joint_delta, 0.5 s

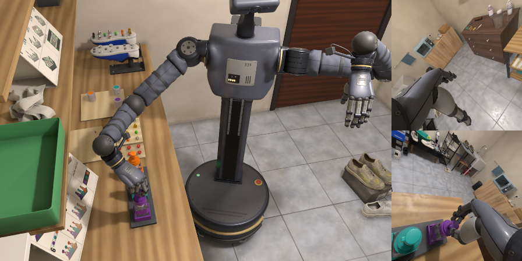R joints 49 40 -25 64 83 -88 -68, 609 -326 162, 5 5 -100, 31 95 6, 15, tips 14 30 124, 25 58 125, 6 60 124, -10 43 56, -22 42 51. L joints 114 79 -69 118 91 -98 39, 417 356 471, 0 0 -100, -100 0 0, 96, tips 15 12 123, 21 -106 124, 4 -106 125, -13 -107 122, -28 -104 102. Torso joints 740. Base. Camera 1352 -9 1184, -73 -10 -68, -15 99 1

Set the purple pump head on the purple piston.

R506499498499498490507485t504524492i497488495m500489495r500500500l500500500 L500498500498500499500500 B500500500
